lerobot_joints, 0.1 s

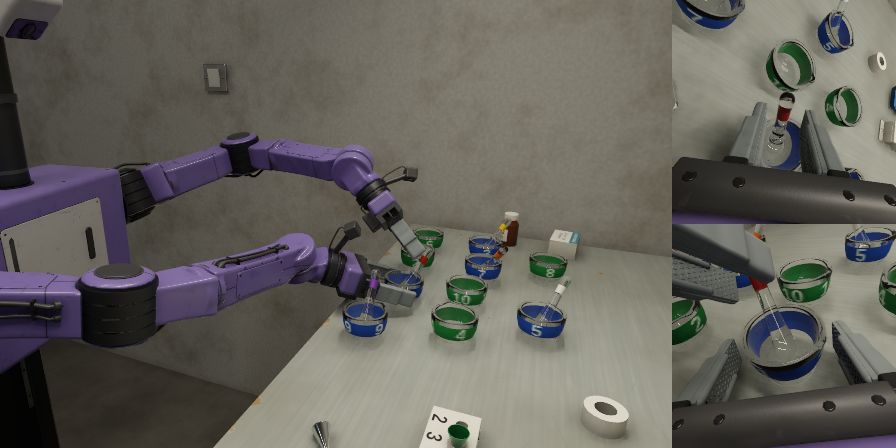R joints 85 -17 83 54 2 58 68, 651 248 33, 88 36 -32, 37 -93 0, 94. L joints 114 60 70 92 82 51 33, 674 285 94, 67 -29 -68, 6 -90 44, 36. Torso joints 553. Camera 734 -602 429, -23 92 -31, 97 24 1
{"right_j1.pos": 84.8, "right_j2.pos": -17.3, "right_j3.pos": 83.4, "right_j4.pos": 54.3, "right_j5.pos": 1.5, "right_j6.pos": 58.2, "right_j7.pos": 68.1, "right_grip.pos": 100, "left_j1.pos": 114.0, "left_j2.pos": 60.0, "left_j3.pos": 69.8, "left_j4.pos": 91.5, "left_j5.pos": 81.5, "left_j6.pos": 51.1, "left_j7.pos": 32.5, "left_grip.pos": 38, "t1.pos": 552.8}

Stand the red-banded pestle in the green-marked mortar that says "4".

{"right_j1.pos": 84.2, "right_j2.pos": -18.8, "right_j3.pos": 83.7, "right_j4.pos": 50.7, "right_j5.pos": 1.8, "right_j6.pos": 55.8, "right_j7.pos": 68.2, "right_grip.pos": 100, "left_j1.pos": 112.8, "left_j2.pos": 58.6, "left_j3.pos": 69.8, "left_j4.pos": 89.9, "left_j5.pos": 81.9, "left_j6.pos": 49.8, "left_j7.pos": 32.8, "left_grip.pos": 38, "t1.pos": 552.8}
